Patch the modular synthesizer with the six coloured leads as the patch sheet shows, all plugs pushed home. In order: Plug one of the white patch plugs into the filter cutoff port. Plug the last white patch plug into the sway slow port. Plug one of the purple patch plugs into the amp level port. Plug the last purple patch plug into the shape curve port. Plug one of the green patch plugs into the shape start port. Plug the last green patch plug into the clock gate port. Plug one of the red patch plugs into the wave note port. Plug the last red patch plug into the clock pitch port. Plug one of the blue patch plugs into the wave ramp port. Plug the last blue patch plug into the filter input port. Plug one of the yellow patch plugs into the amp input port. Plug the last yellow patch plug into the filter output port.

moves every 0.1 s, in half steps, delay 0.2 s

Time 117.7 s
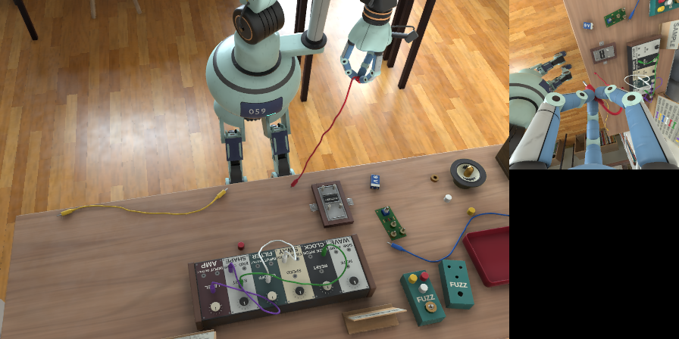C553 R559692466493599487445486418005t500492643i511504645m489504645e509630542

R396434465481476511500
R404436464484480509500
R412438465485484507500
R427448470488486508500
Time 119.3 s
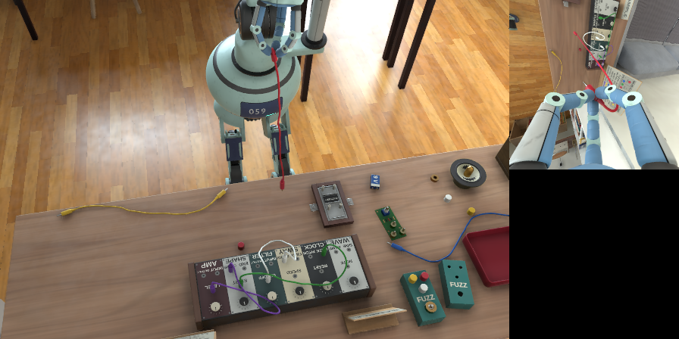C553 R509658447490589456479455413005t500492643i511504645m489504644e505628556

R497550503t500500501
R495574504
R495592504
R500608503t500500499i486498493
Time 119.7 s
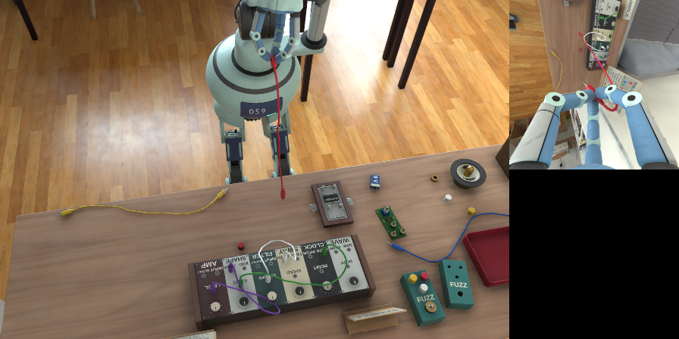C553 R509663447490589456479455413005t500492643i511504645m489504644e505628558

R504616499m513498493
R515620490498500501500
R527614477496500501500
R542604466493500501500
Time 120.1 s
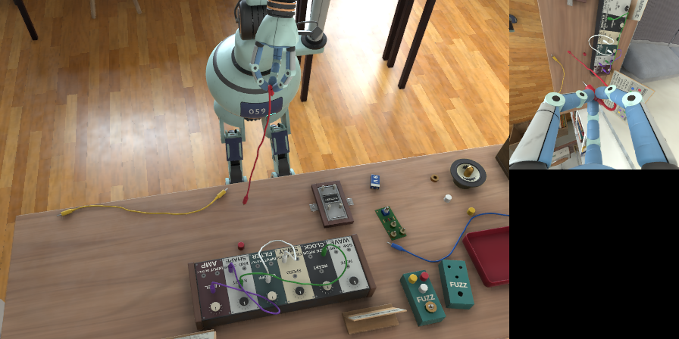C553 R509686447490589456479455413005t500492643i511504645m489504644e505628560

R551598459491500502500
R562592450490500501500
R567582443490500501500t500500501
R569572433491500502500
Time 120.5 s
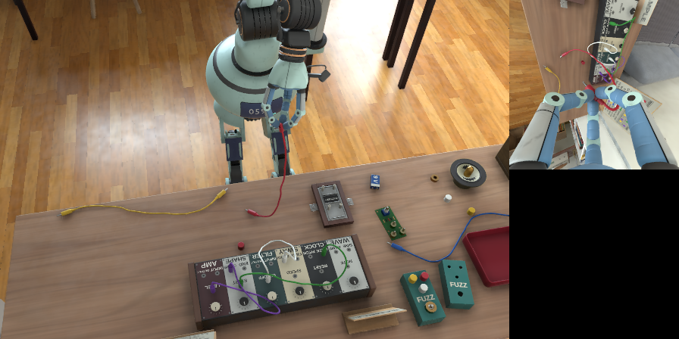C553 R517710440488587452480451415005t500491643i511504645m489504644e505628550

R573564425491498502500
R573556419490498501500
R573552414490500501500
R572548412490500501500
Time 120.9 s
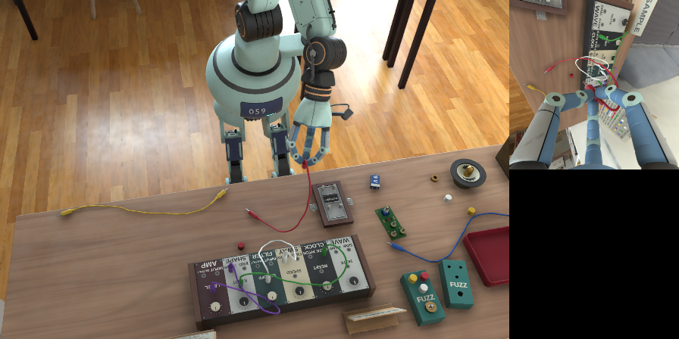C553 R531726425487584447481445419005t500492644i511504645m489504644e512633530

R574546411490500501500
R574550411489500502500
R568556413489500502500
R560568422489500502500m513499494
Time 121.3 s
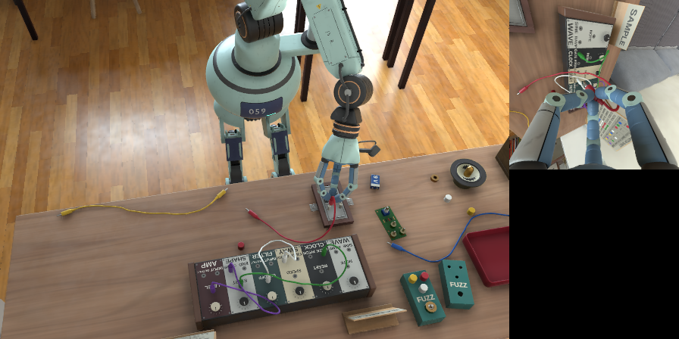C553 R547737406486580442481440422005t500492644i511504645m489504644e523644510

R548580436487500503500
R528586463487498503500
R511584485490498501500
R502570496493500501500
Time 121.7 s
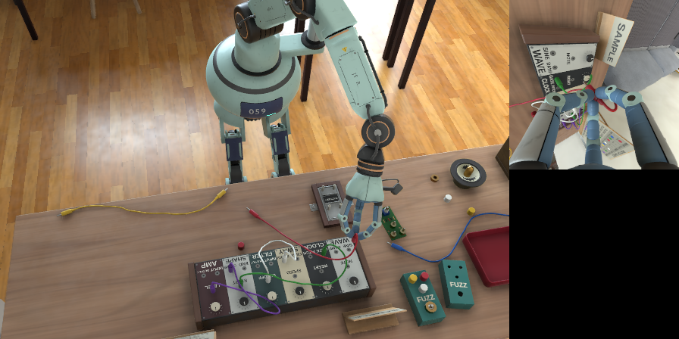C553 R560753390484575436482434427005t500492644i511504645m489504644e535660495

R499550498
R500530500
R499508498
hold
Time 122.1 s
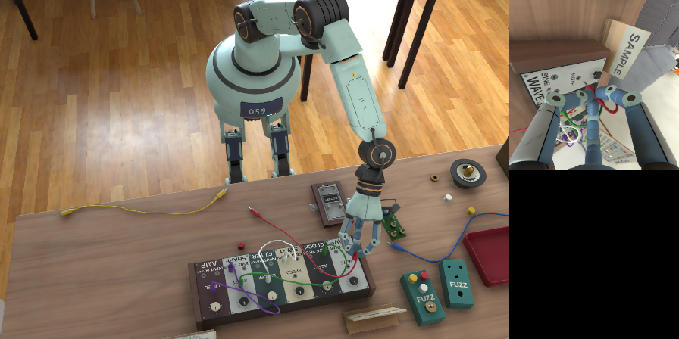C553 R562768388484572433483431430005t500492644i511504645m489504644e539669489

hold
hold
hold
hold
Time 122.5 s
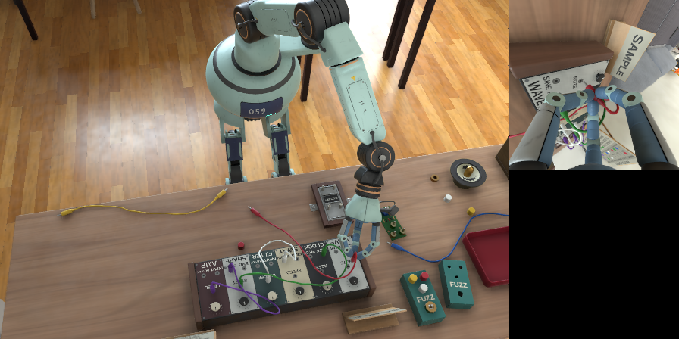C553 R562769388484572433484431430005t500492644i511504645m489504644e539670489

R497500500
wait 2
Ri485498492m514499493
hold
R498504501498500501500
R496512501498500504500
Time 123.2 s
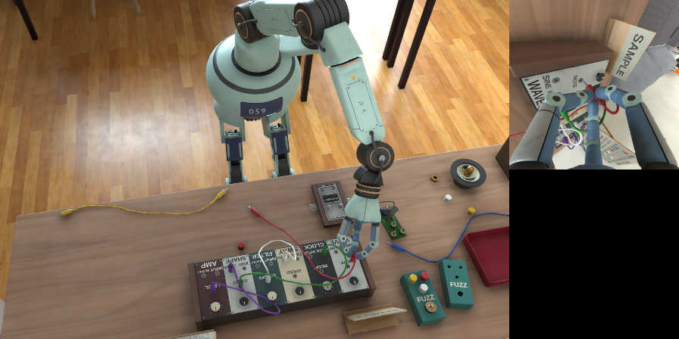C553 R561769388484572433483431430005t500492644i511504645m489504644e539670489

R494516500497500505500
R496512495
R495508494
R492506494
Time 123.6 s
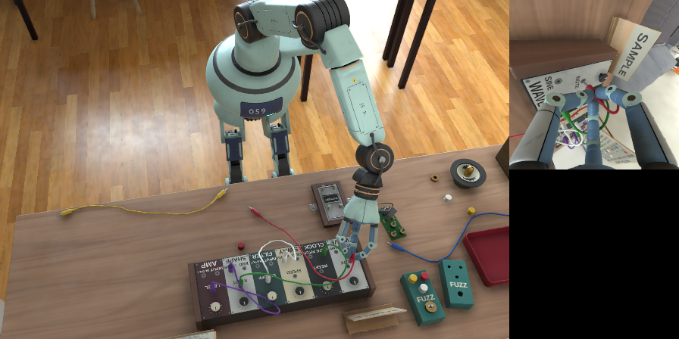C553 R561771388482571432485429431005t500492644i511504645m489504644e539671488

R493508495
R499508498
Rt500505498i488495494m511495495
R501506502
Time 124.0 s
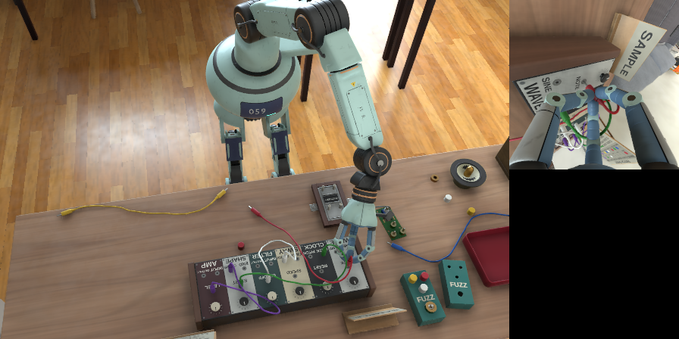C553 R559773387482570431485429431005t500492644i511504645m489504644e539672487

Rt500504498
hold
hold
R502508499t500505497i486494492m513495492
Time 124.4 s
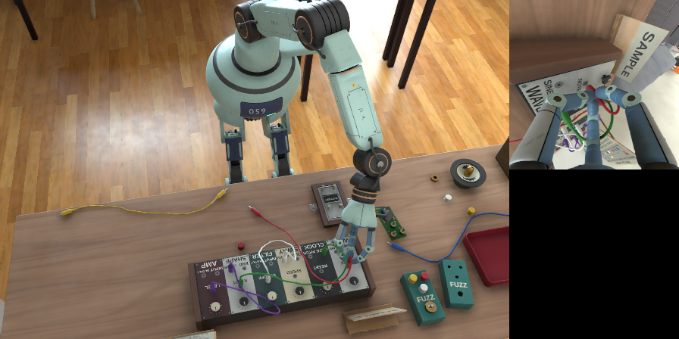C553 R559774387482570431485429431004t500493643i511504645m489504645e539673487

R502516499i485494492m514494492
R500518500
R500520500
R500522500i485493491
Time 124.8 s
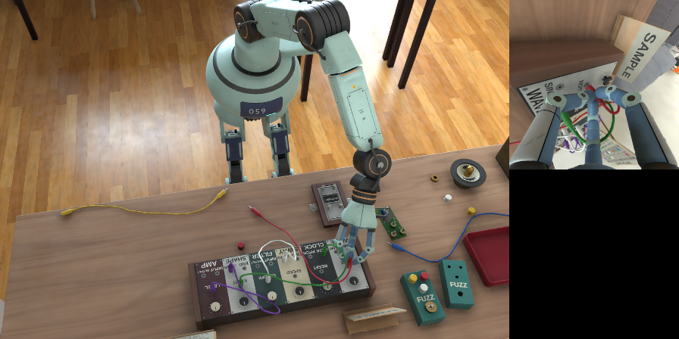C553 R560775387482570431485429431004t500494643i511504645m489504645e540674486

R500522500
R499520498
R499518498t500502499i485491491
hold
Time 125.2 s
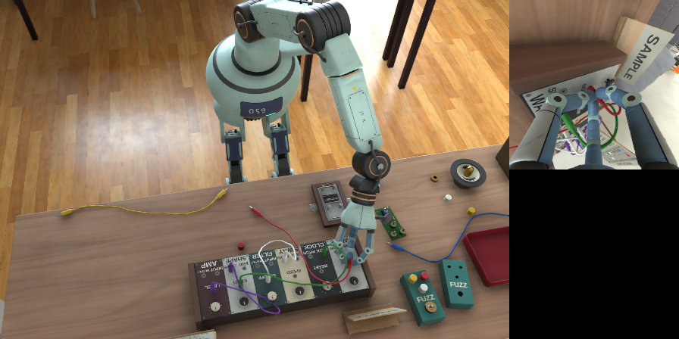C553 R560777387482570431485428432003t500495642i511506645m489505645e540675486

hold
R499508498t500501500i492495496m507496497
R499500498t500501500i499500500m500500501
R499498498t500498500i502502500m498501500
R500498500t500496500i503503500m497503500
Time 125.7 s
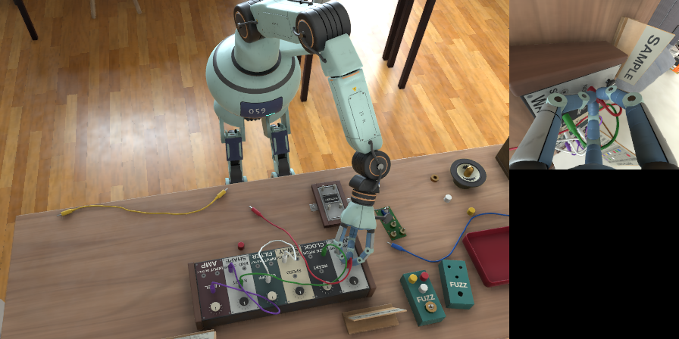C553 R560777387482570431485428432003t500495642i511505645m489504645e540675486

R500496503t500490501i505504500m495504500
R502490509t500489503i506505501m494505501
R505478522t500491503i504503501m496503501
R508466530t500494503m498502501
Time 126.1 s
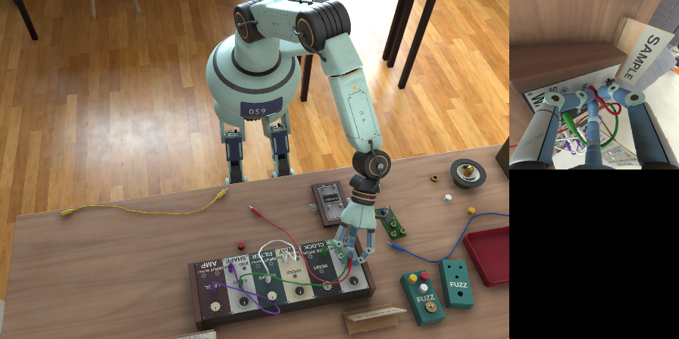C553 R560776388482570431485429431011t500490643i514508645m486507645e540674486

R507458533
R508456530t500498501
R506474519
R502492506t500499500
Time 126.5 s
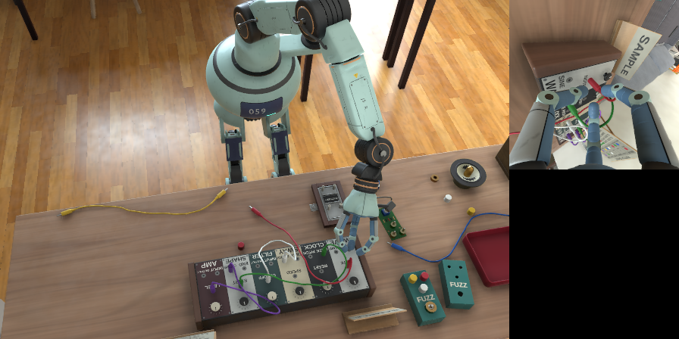C553 R561770393482570431485429431024t500481646i518510646m482510646e539667491

hold
hold
R504478507
R507458515503498500500
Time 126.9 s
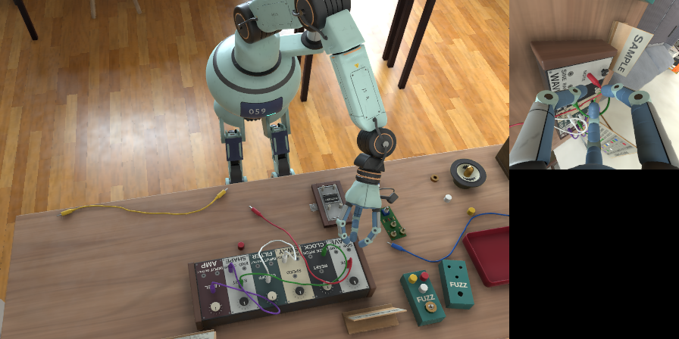C553 R562766396482570431485429431025t500479646i518510646m482510646e539664493

R506450519510494499500
R498456520519488497500
R488466520527482495500
R477476519533480495500
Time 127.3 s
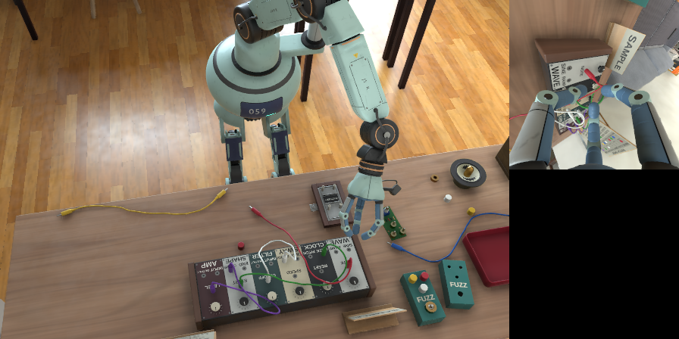C553 R563759398483572433487431429025t500479646i518510646m482510646e537659497

R464482520534478497500
R453484519536478499500
R436486521540476500500
R424488522543472500500
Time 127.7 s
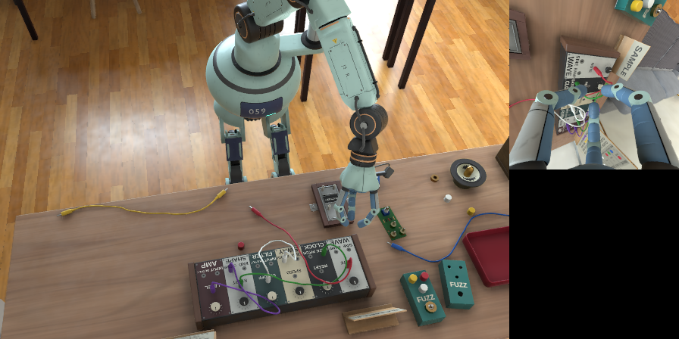C553 R559753404494586449496449414025t500479646i518510646m482510646e529653500

R419490525547470502500
R420494526548470507500
R421502528547470509500
R421510528547470512500
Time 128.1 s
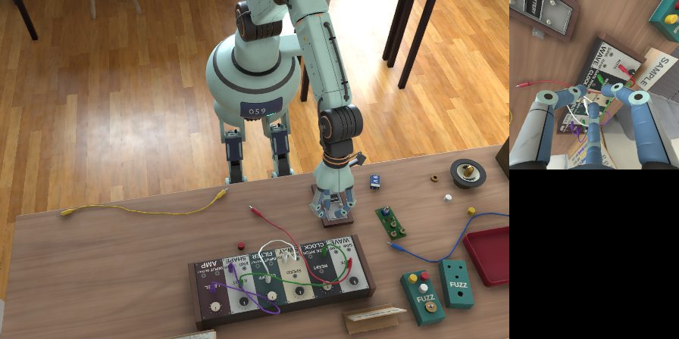C553 R543751409501597477515477404025t500479646i518510646m482510646e521652498

R418518530547470515500
R420522529545470519500
R430528529544470523500
R441532527542470525500
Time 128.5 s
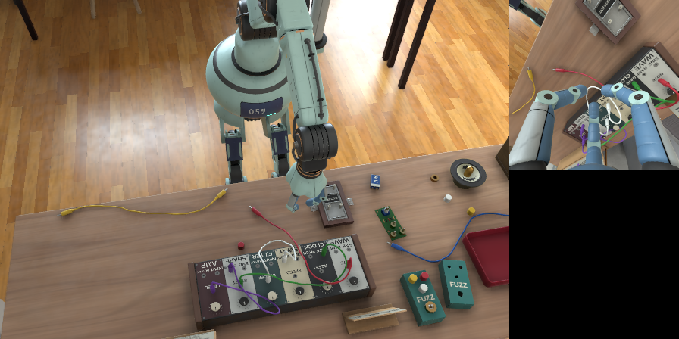C553 R526752417495599511537512408025t500479646i518510646m482510646e516659490

R460538521542470527500
R475546516540472529500
R485562516533474527500
R489576515525478523500
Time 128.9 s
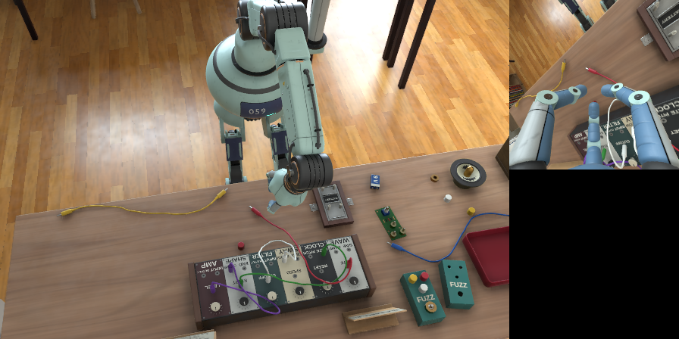C553 R513758423474589538551546427025t500479646i518510646m482510646e517673480

R489586512515488514500
R492590509
R495574507
R498556504
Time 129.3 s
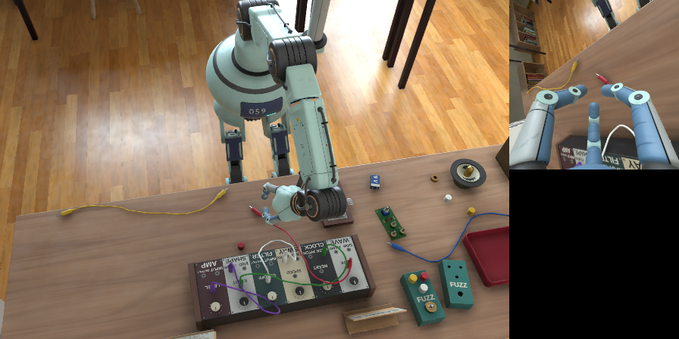C553 R510774426454575549551567446025t500479646i518510646m482510646e522690473

R498530501
hold
hold
hold
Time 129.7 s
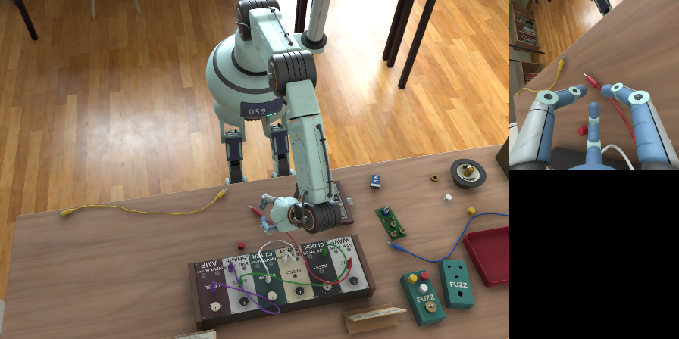C553 R509786427454574549551567446025t500479646i518510646m482510646e523696470

R485518516500496500500
R472534532500494500500
R475532526
R485524516
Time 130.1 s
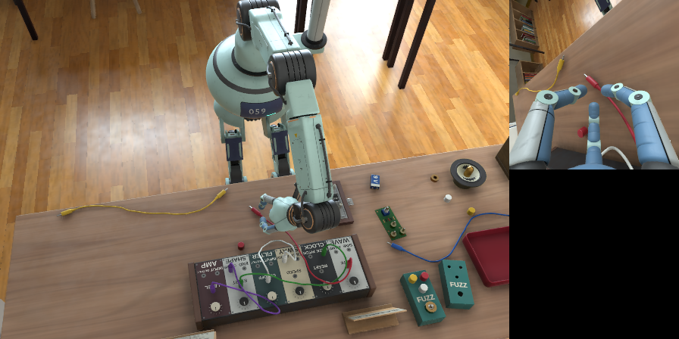C553 R507788429454574548552567447025t500479646i518510646m482510646e522695471

R489518509
R492512506
R495508504
Rm499502501
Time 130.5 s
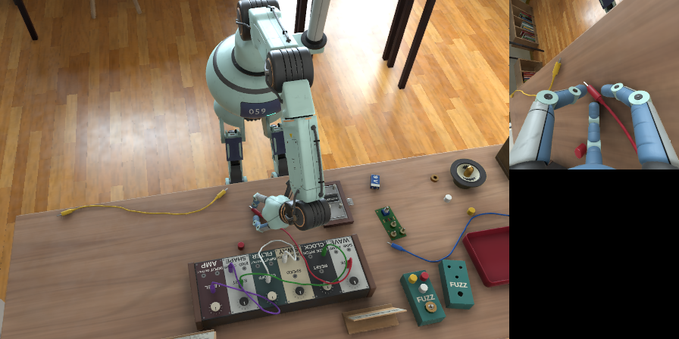C553 R503793433453574547553567448025t500479646i518510646m482510646e521694471

Ri501503502m498503502
Rm498504502
Rt500505500i498501502m502501502
R498508501i497500501m503500501
R498514501t500505500i496500501m504500501
R498514501t500505500i496500501m504500501
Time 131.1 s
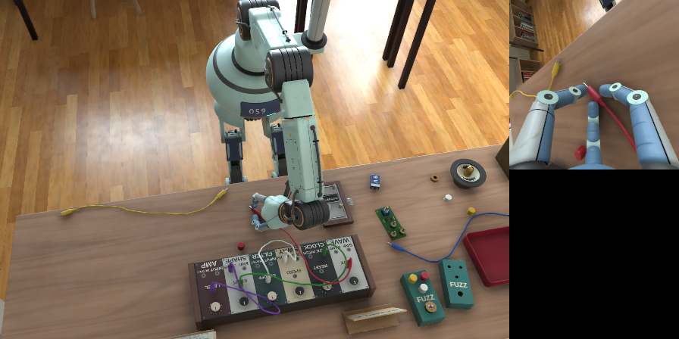C553 R503794433453575547553567447021t500480646i517508646m483508646e521694471

R498512501t500505500i496502501m504502501
R497512503t500501500i499504501m501504501
R497512503t500504497i495503498m505503498
Rt500505497i494502498m506502498
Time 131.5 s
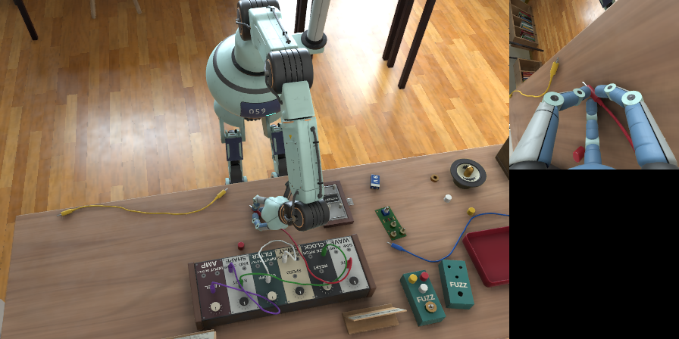C553 R503795433453574547553567447011t500486647i513502645m488502645e521695471

R497512503
Rm505503499
hold
hold
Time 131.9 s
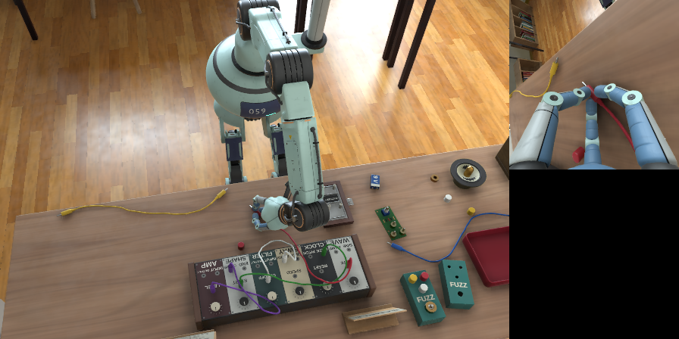C553 R503795433453574547553567447010t500486646i512502644m488502644e521695470

R497486503499500498500
R497460503496500495500
R498434501484500485500t500503498i494500497m506499497
R500418500474502472500t500503499i493498497m507498497
R506400492464502465500t500503498i492497496m509497496
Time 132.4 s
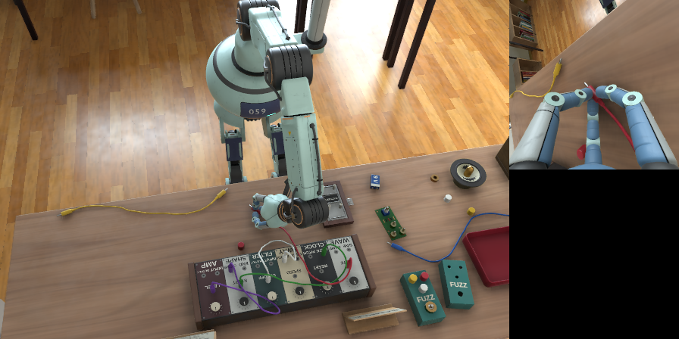C553 R503791433454576546554565447008t500489645i512505645m488505645e520690472

R514392480461502460500t500503498i491497495
R530392464459502459500i490497495m510497495
R541400449461502460500t500502499
R547416438461502460500
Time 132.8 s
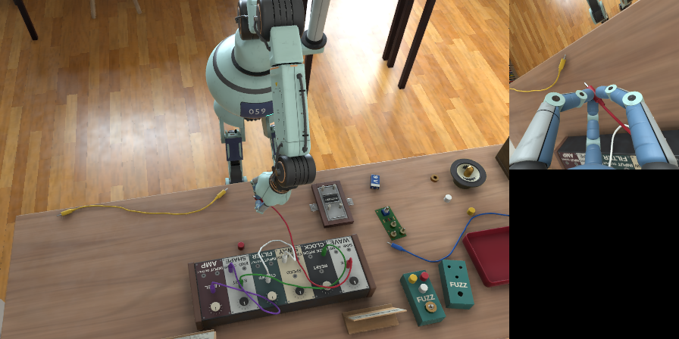C553 R505771431475594525566535433006t500491644i512504645m488504645e513663486

R551440433459502459500
R558470427459502459500
R565494419459502459500
R571514413461502460500
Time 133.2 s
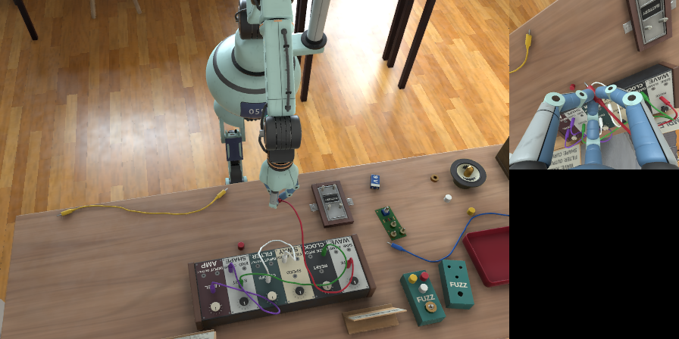C553 R516753418504600495569493428006t500491644i512504645m488504645e509651498

R566526420462502462500
R545534445463502463500
R520538475467502470500
R503546492475502477500i490498496
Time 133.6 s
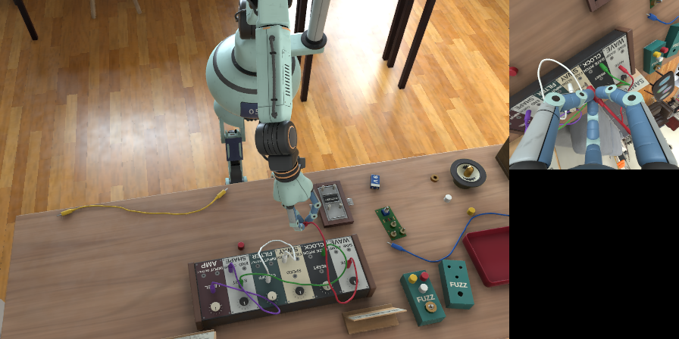C553 R531754399532589467560454435006t500491644i512504645m488504645e508654494

R499552498483502483500
R500554500489500491500
R500546500m510498495
R500528500i490498495
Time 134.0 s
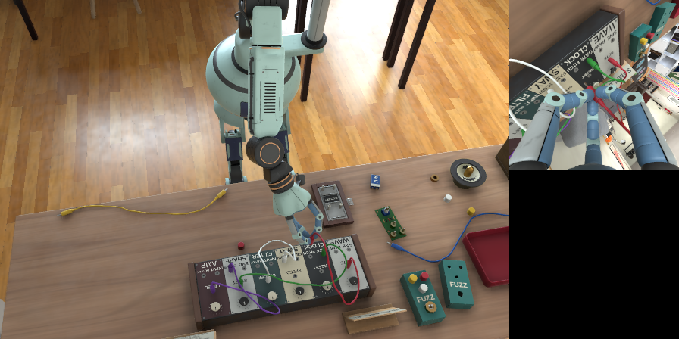C553 R533763395546574450549432445006t500491644i512504645m488504645e506658490

hold
R501502502
hold
hold
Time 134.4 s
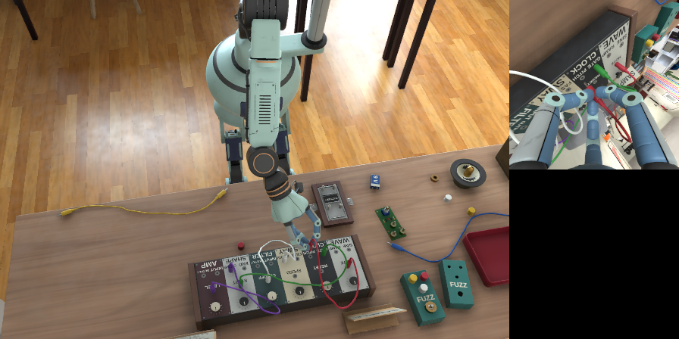C553 R533769395547572449549431447006t500491644i511504645m488504645e506661487

hold
R502510499
R504520499500500503500t500501500
R505518496m511499495
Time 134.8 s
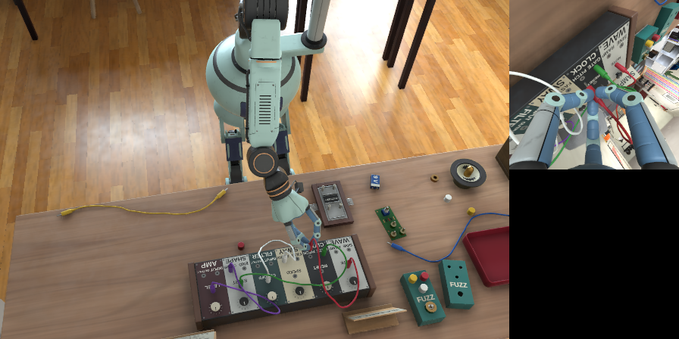C553 R534769395547572449549431447006t500491644i511504645m488504645e506661487

R503512492500500500500
R502508490
R502508490
R502506496
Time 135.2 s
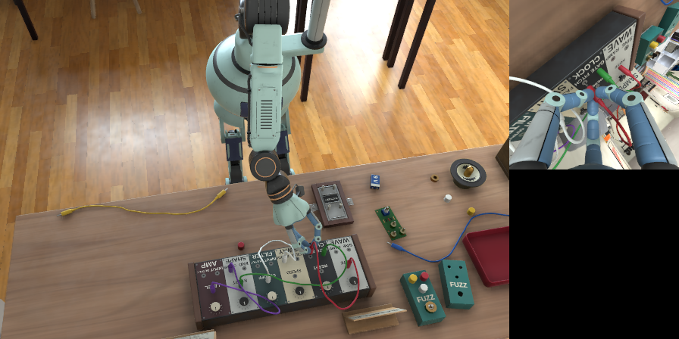C553 R534773394546572449549431447006t500491644i512504645m489504645e507664485

R500506500
R501506502
R501506502
hold
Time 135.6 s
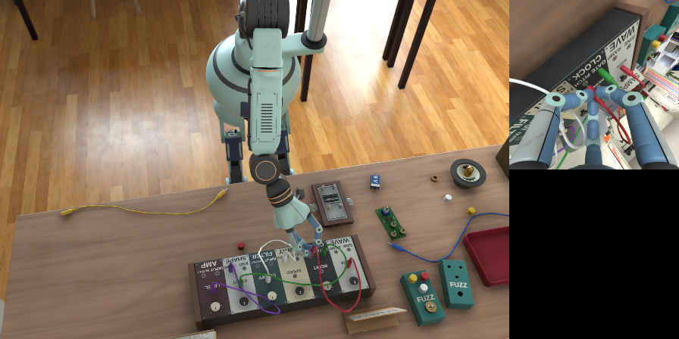C553 R534774393546572449549431447006t500491644i512505645m489505645e507665484

R500504500i489497495
hold
hold
R500510500t500503498i485495492m514495492
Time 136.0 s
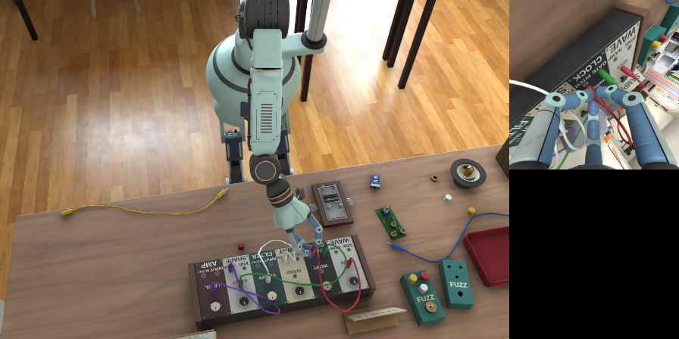C553 R534774393546572449549431447006t500492644i512505645m489505645e507665484

R500516500t500504498i484494491m515495492
R500520500m515495491
R500520500m516494491
R500524500t500502499
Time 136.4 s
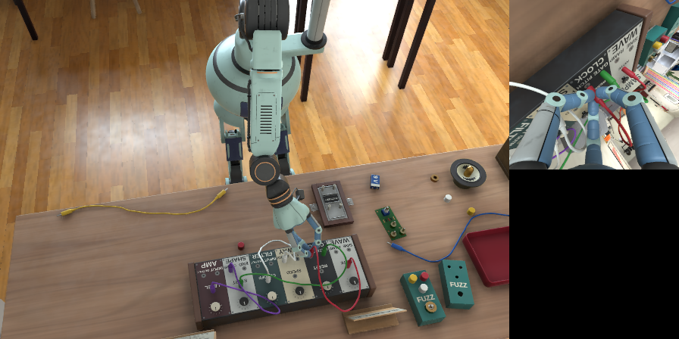C553 R534775393547572449549431447005t500493643i511505645m489505645e507666483

R500526500t500501500
R502522499
Rt500503498i486492492m513492492
hold
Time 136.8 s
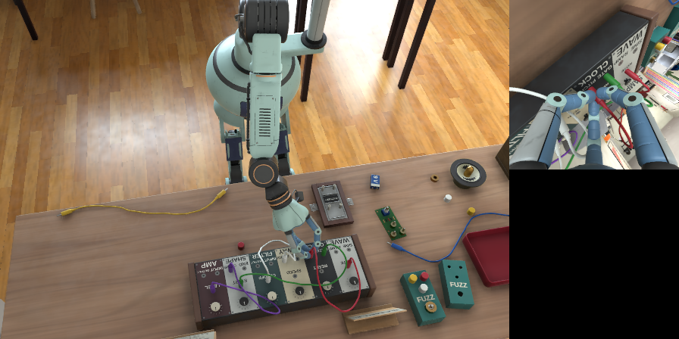C553 R534778393547572448549430448004t500494642i511506645m489506645e506667482

hold
R502506499t500501499i490495495m510495495
R499498498t500500501i497499499m503499499
R499496498t500498501i501502501m499502501
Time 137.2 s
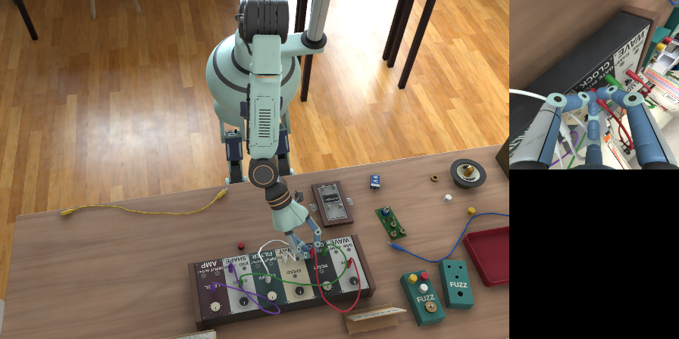C553 R534778394547572448549430448003t500496641i511506644m489505644e506668482

Rt500496500i503503500m497503500
R497494503t500495500i504504500m496504500
R494490508
R486478515t500496501m499501500
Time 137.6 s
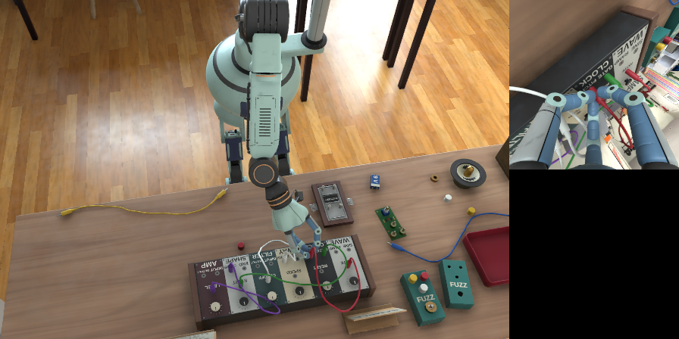C553 R534777394546572449549431447007t500493642i513506645m488506645e506667483

R480466523t500493503i501501501m498501501
R477456525t500492503i501501501m498501501
R478458524t500493503i501501501m497502502
R486474515
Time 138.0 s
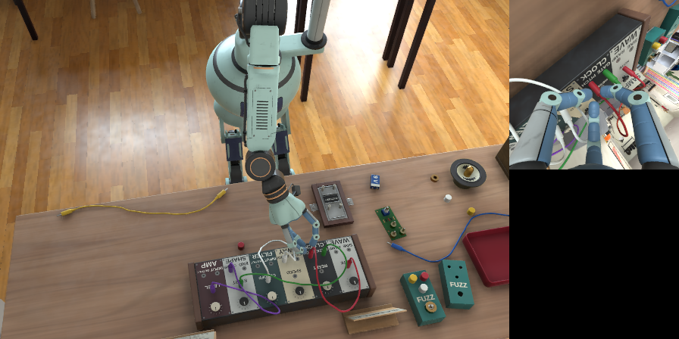C553 R531773397546572449549431447017t500487643i516510645m485508645e505662486

R495492504t500497501i501500501
Ri501500500
Ri501500500
R498496501
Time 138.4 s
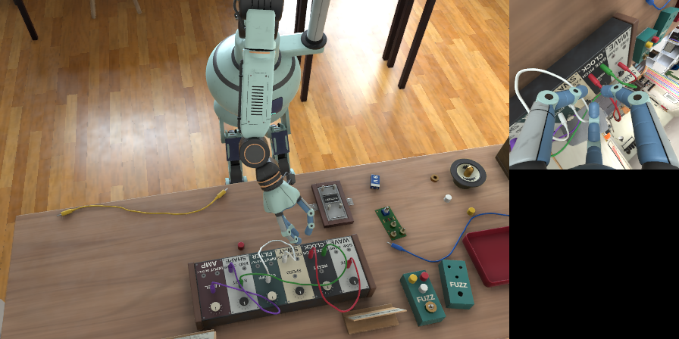C553 R528767400546572449549431447024t500480646i517511646m482510647e504658490

R493480504
R488464508501500502500
R489460509509496508500
R492462509516492515500
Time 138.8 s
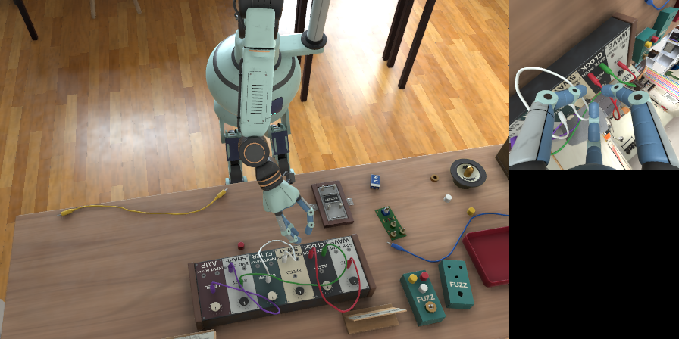C553 R527765400546572449549431447025t500479646i518511646m482510647e503656492

R496466511524490525500
R497468515529488531500
R501474523534486537500
R506478529537486540500
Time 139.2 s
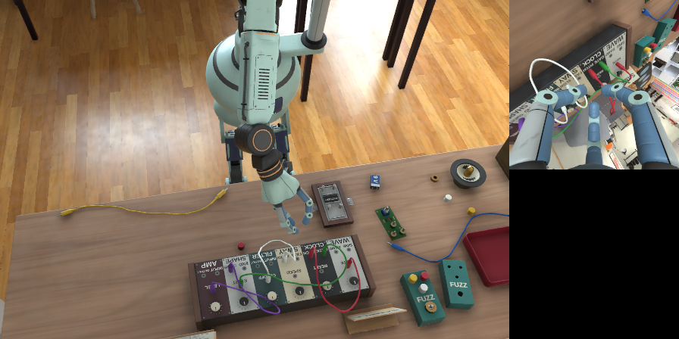C553 R526757403540582460559443443026t500479646i518511647m482510647e505652496

R513480534536486543500
R520484538535484544500
R528486542533484545500
R535488547532486546500
